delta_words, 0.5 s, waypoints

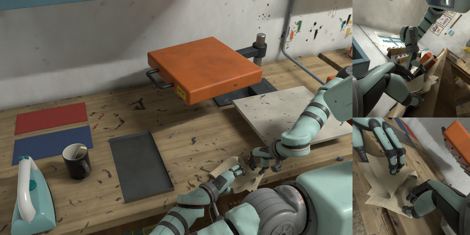R 264 819 769, 0 100 -1, -65 1 76, 16, tips 13 25 104, 18 53 105, 3 55 105. L 188 805 708, 56 64 52, -48 77 -43, 47, tips 13 -10 104, 18 -69 105, 3 -69 105. Camera 832, -1 61 79, 100 1 0

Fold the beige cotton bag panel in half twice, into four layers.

R down 1 tipaway 0 open 1t500499500i500500500m500500500 L left 4 down 5 near 3 close 23t500488500i500514500m500513500
